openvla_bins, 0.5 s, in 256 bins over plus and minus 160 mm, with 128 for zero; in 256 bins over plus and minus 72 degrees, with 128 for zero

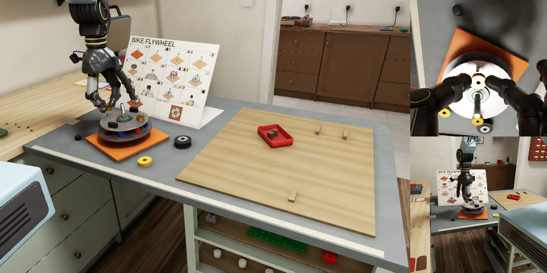R -311 -106 941, 2 88 47, 37 -44 82, 19, tips 0 -23 175, 30 95 177, 0 20 177, -30 96 176. Camera 474, -2 -88 -48

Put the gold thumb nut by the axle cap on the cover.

121 131 132 128 128 128 7 128 128 128 128 128 128 128 128 128 128 128 128
